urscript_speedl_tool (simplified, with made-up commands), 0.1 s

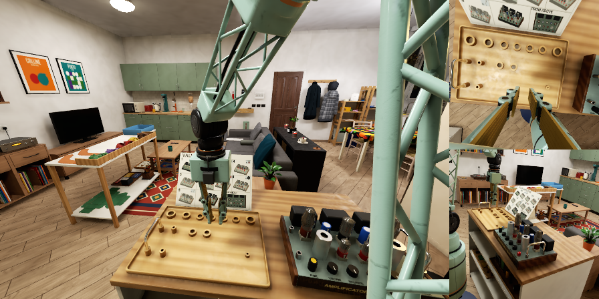R -33 422 458, 3 100 0, 99 -3 -12, 27. Base. Head -17 20. Camera 1485, 0 34 94, 100 0 0

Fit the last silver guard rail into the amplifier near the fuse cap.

speedl(in_tool([0.001, -0.245, 0.033, 0.00, 0.00, 0.00]), a=5)
rq_move(216)
set_base([0.000, 0.000, 0.00])
set_head([0.00, 0.00])
